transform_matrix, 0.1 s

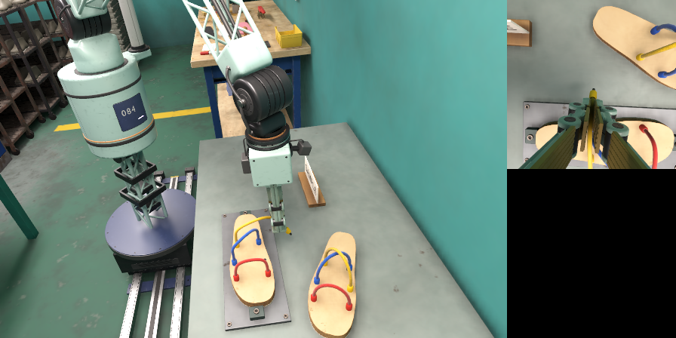R 937 -156 870, 3 3 -100, 62 -78 -1, 5. Base. Camera 1294 -630 1465, -54 61 -59, 79 61 -9
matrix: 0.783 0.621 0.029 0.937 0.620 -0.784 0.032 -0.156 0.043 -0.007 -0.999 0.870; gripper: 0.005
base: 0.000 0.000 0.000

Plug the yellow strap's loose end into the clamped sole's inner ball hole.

matrix: 0.807 0.583 -0.097 0.939 0.579 -0.812 -0.071 -0.168 -0.120 0.001 -0.993 0.903; gripper: 0.000
